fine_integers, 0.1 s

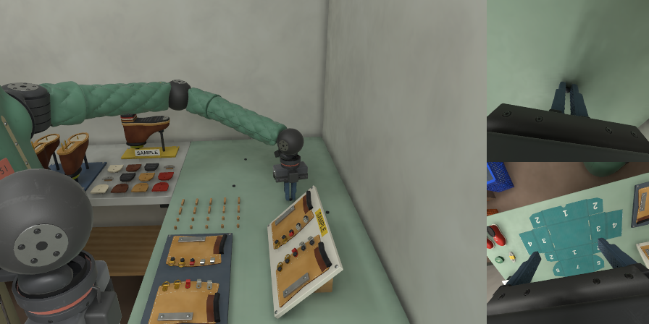R 548 -540 323, 0 0 -100, 0 100 0, 110. L 857 352 15, 1 0 -100, 98 18 1, 10. Base. Camera 734 -809 707, -3 90 -43, 100 1 -4
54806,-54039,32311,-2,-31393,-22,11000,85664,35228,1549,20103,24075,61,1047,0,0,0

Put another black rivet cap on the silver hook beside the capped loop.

54805,-54035,32313,-7,-31384,-24,11000,85428,34940,3416,20097,24075,67,40,0,2,2
